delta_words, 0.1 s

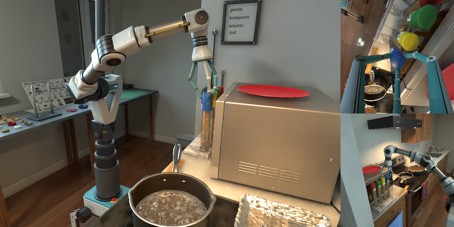R 159 187 895, 17 98 -9, 88 -20 -44, 38, tips 0 -25 198, 23 13 199, -22 13 199. Base. Camera 1384, 0 29 96, 100 -2 0

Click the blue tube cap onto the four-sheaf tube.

R right 1 down 1 away 1 tipaway 0 close 15t500525492i466477484m532480486 B500500500
